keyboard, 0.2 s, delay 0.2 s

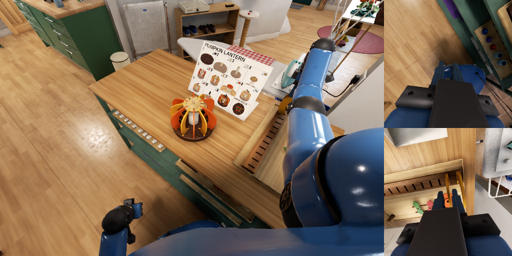R 505 531 618, 1 100 0, 63 0 78, 22. L -252 792 153, -5 93 37, 99 0 13, 22. Base. Camera 1561, 0 80 60, 100 0 0

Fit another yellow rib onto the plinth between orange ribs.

R> a1 f25
